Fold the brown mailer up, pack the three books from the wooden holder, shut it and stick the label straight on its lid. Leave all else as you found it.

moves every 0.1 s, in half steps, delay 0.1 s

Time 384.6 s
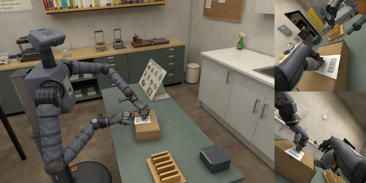C528 R478679485578560518558420515041t515519625i521575625m504575625r487575622l473578609e389676401 L499694511525593473439537570000t515443618i523450625m504452624r488452620l472447609e428632602

R513482406498488515500t500492500i500508500m500509500r500508500l500508500e517396392 L461534486t499514505i499499500m500500501
R514482407498488515500t500492500i500508500m500507500r500507500l500507500e514382398 L497530467t499514505i500499501m500500502r500499501
R510488436497492511500m500507500e510408431 L529528466t498513504i501499501r500499501
R508496470l500503500 L556526480
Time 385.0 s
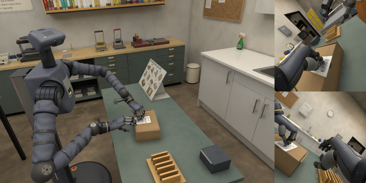C528 R479675465568569523565428523055t515512625i521582626m504582625r487583622l472585610e392654377 L492695508525593474438536570000t514445619i522452624m504454622r487449621l472447609e424638603

L572524499t497512503i502497502m499495504r500501500
L579522511r500501500
L574522523t496511503
L565520534t496511503i501497501
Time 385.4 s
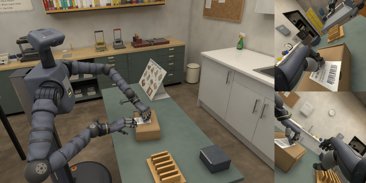C528 R479674461567571524566429524062t515508625i521585626m504585625r487585622l472589609e393649374 L504694505523594473439535571000t515447618i524452625m504457621r487450622l472447609e435628594

L542518554t495511503i501497501
L515520572t495511503i502497501
L481524561
L448526534502498503500t495512503m499496504
